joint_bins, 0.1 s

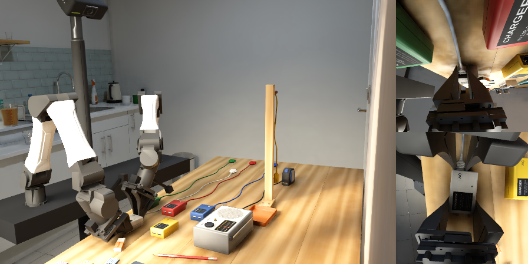R joints -4 27 122 34 61 86, 374 -201 15, 0 49 -87, 100 -1 -1, 49. L joints 50 46 81 25 67 -36, 366 -127 16, -1 -58 -81, 100 -2 0, 19. Camera 1178 -930 503, -57 80 -18, 82 57 -2

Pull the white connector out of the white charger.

128 128 128 128 128 128 134 128 127 130 126 129 131 30
